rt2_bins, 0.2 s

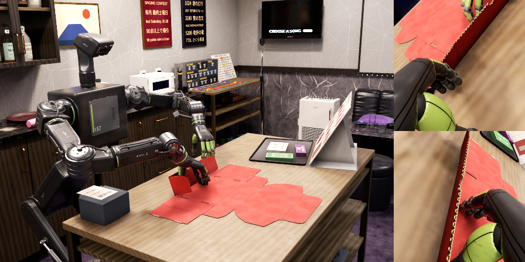R 496 8 16, 3 3 -100, 20 98 4, 96, tips 15 -9 124, 21 103 125, 4 101 126, -12 103 122, -28 101 104. L 389 247 46, -7 -14 -99, -87 49 -1, 69, tips 15 -5 125, 21 -89 125, 4 -89 125, -12 -90 122, -28 -92 108. Base. Camera 1270 -1194 592, -51 82 -25, 85 52 -3

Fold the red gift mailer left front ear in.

0 128 128 128 128 128 128 4 128 129 128 128 128 128 128 129 127 128 128 128 128 128 128 137 133 127 129 130 132 70 128 128 128 128 128 128 128 128 128 128 128 128 128 128 128 128 128 128
